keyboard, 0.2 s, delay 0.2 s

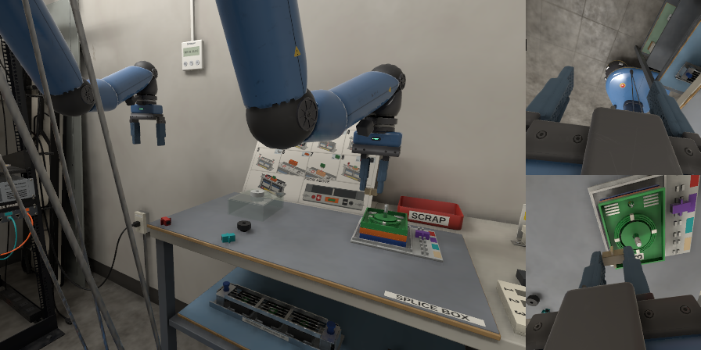R 251 139 601, -1 100 1, 87 1 -48, 26. L -391 84 941, 0 100 0, 94 0 -33, 94. Base. Camera 261, 1 20 98, 100 -3 0

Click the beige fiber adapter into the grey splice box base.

R> d24 f11 s33 x10
